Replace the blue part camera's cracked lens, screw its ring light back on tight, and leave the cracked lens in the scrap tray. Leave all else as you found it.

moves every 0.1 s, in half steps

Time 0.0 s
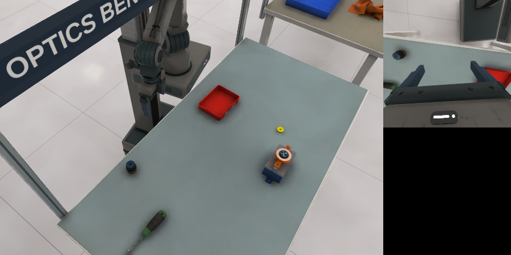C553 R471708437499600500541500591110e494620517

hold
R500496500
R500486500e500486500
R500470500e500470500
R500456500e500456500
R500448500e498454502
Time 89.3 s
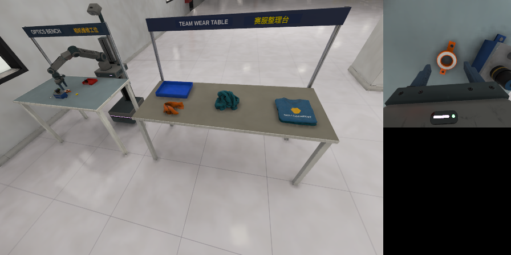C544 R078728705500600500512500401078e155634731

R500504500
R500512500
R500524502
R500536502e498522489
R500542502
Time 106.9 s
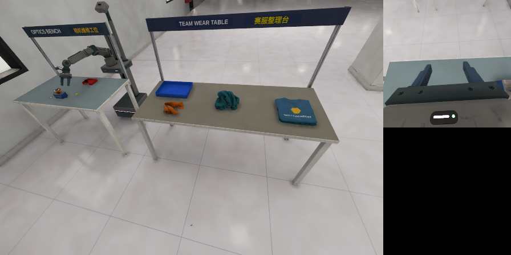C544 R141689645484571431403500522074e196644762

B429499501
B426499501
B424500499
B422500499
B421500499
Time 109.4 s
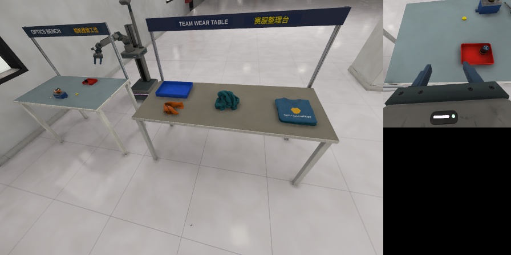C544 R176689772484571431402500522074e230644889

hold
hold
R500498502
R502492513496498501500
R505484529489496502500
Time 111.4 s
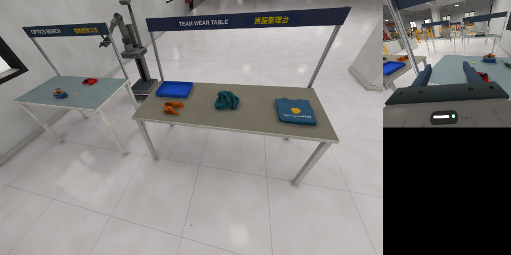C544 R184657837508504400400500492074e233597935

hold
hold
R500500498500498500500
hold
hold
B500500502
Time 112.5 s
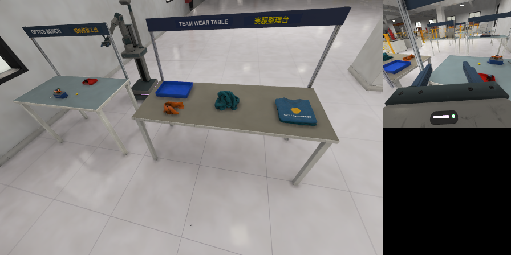C544 R193656836515504401401500485074e236597936

R502500500 B500500544
B500500551
B500500556
B500500562
B500500568
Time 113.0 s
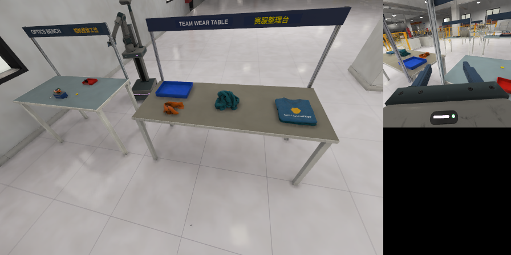C544 R221656833532504405405500468074e245597939

R502500500 B500500573
B500500578
B500500582
B500500586
B500500588
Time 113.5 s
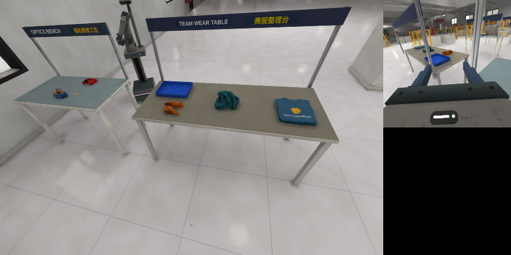C544 R263656838556504417417500444074e258597947

B500500590
B500500592
B500500593
R502500500 B500500593
B500500593
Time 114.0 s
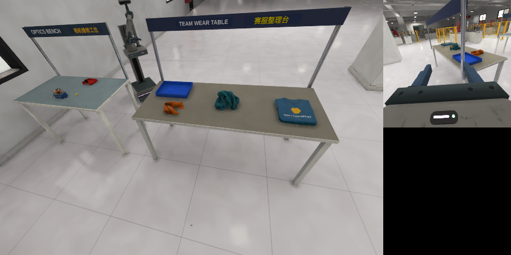C544 R309656859579504439439500421074e269597961

B500500592
B500500590
B500500587
B500500584
R498498500 B500500581
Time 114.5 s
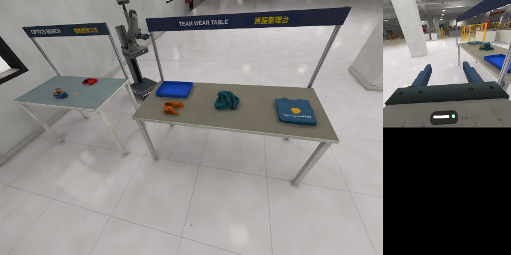C544 R344656891594504466466500406074e276597976

B500500576
B500500571
B500500566
B500500560
R498500498 B500500554
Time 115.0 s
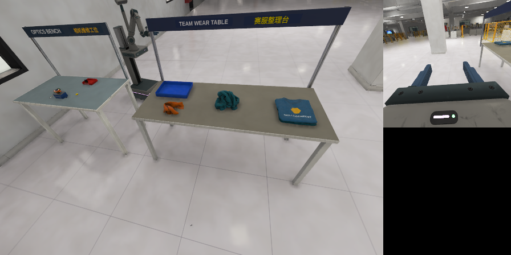C544 R365656924599504490490500401074e277596990

B500500547
B500500540
B500500533
B500500526
R500500498 B500500519
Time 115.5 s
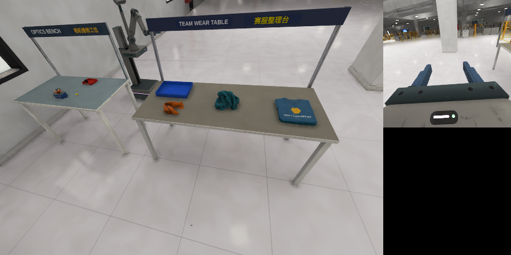C544 R372656943600504503503500400074e277597997

B500500511
R498500498
R498500498
hold
hold
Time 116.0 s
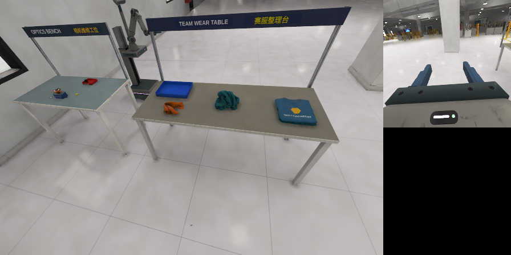C544 R373656946600504505505500400074e277597998

hold
hold
B503500500
B507500501
B512500501
B516500501
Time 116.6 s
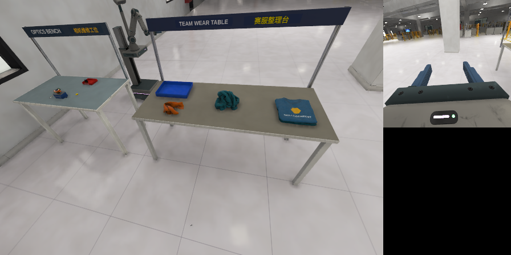C544 R375656945600504505505500400074e279597997

B520500500
B524500500
B528500500
B532500500
B536500500
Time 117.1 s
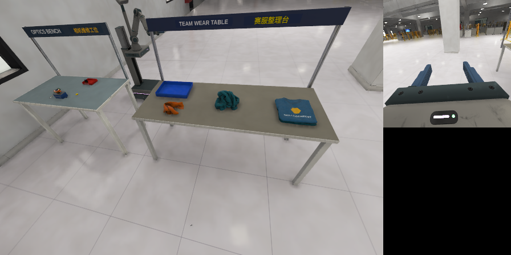C544 R387656942600504505505500400074e291597994

B540500500
B543500501
B547500501
B551500501
B554500501
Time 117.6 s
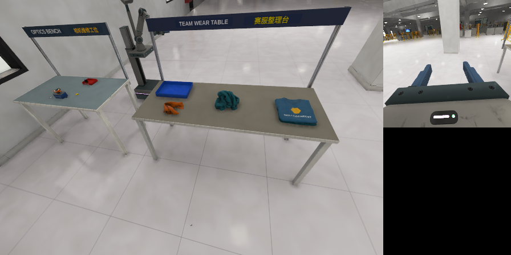C544 R408656936600504505505500400074e312597987

B557500501
B560500501
B563500500
B566500500
B569500501
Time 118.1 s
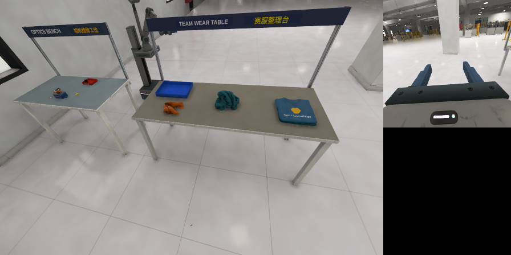C544 R438656927600504506506500400074e341597979

B571500501
B573500501
B575500501
B576500501
B578500501
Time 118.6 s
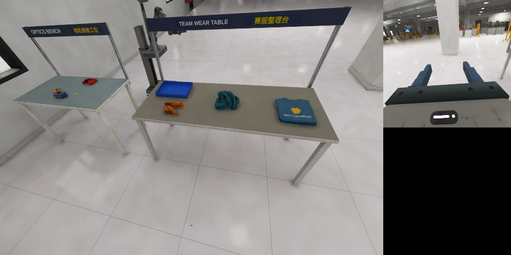C544 R473656917600504506506500400074e377597968

B579500501
B581500501
B581500501
B582500501
B582500501
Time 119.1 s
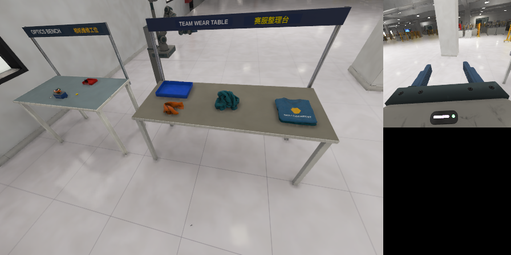C544 R512656906600504506506500400074e415597957

B583500501
B583500501
B583500501
B582500501
B581500501
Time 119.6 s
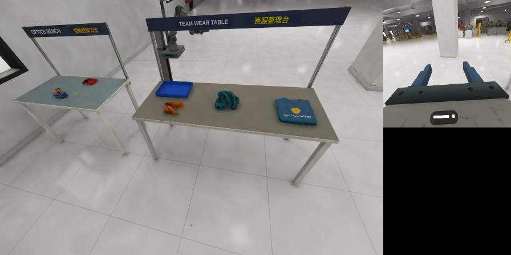C544 R552656895600504506506500400074e455597945

B580500501
B579500501
B578500501
B577500501
B575500501
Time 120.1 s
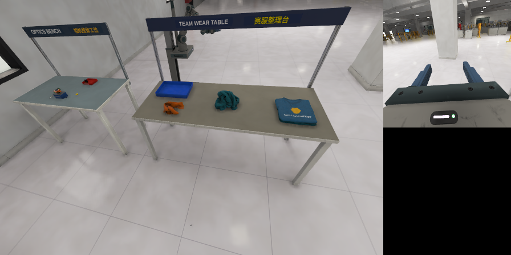C544 R590656884600504507507500400074e493597935

B573500501
B570500501
B568500501
B565500501
B563500501
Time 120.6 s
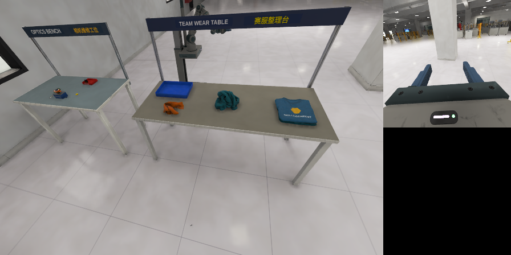C544 R624656875600504507507500400074e527597925

B560500501
B557500501
B554500501
B550500500
B547500500
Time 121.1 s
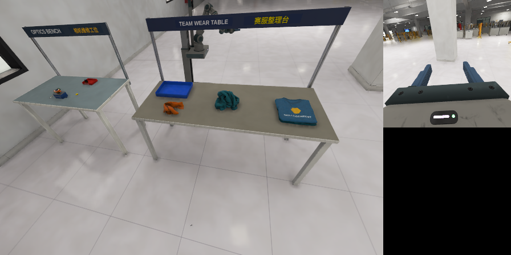C544 R651656867600504507507500400074e554597917

B543500500
B539500501
B535500501
B532500500
B528500500
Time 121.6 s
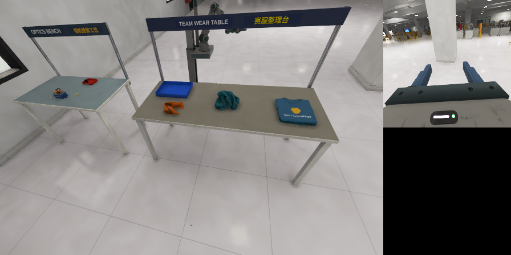C544 R670656862600504508508500400074e573597912

B524500500
B519500500
B515500500
B510500500
B506500500
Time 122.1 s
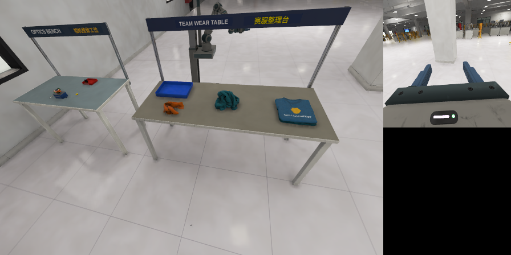C544 R679656860600504508508500400074e582597910

B503500500
B503500500
B506500500
B511500500
B516500500
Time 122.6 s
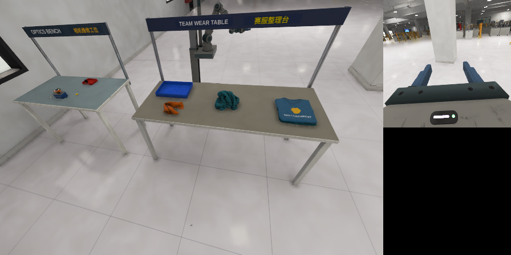C544 R681656859600504508508500400074e584597909

B521500500
B525500500
B529500500
B532500500
B537500500
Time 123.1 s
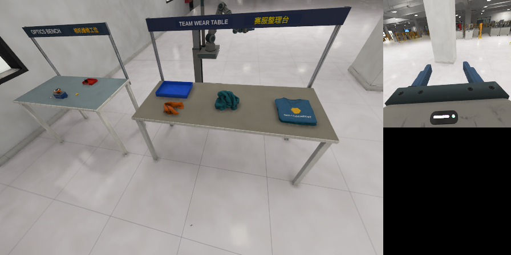C544 R694656856600504508508500400074e597597906

B541500501
B545500501
B548500501
B552500500
B555500500
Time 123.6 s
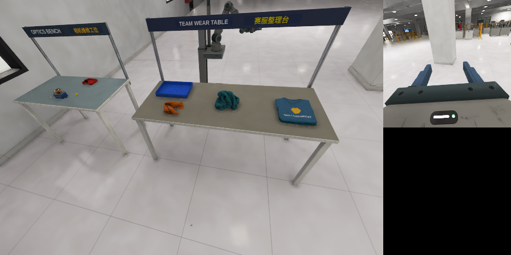C544 R716656850600504508508500400074e618597900

B558500500
B561500500
B565500500
B568500500
B570500501
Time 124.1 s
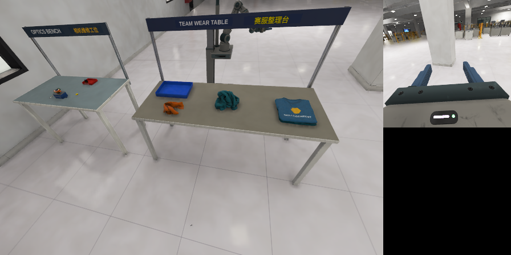C544 R746656842600504508508500400074e649597891

B572501501
B574501501
B576500500
B577500498
B579500499
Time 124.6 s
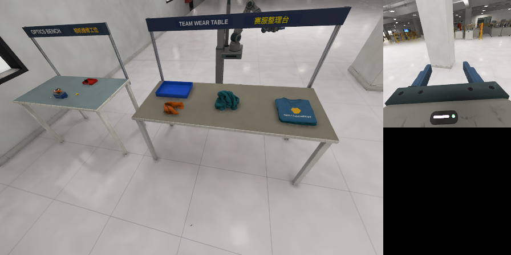C544 R782656832600504508508500400074e684597881

B580500500
B582500500
B582500500
B582500501
B582500501
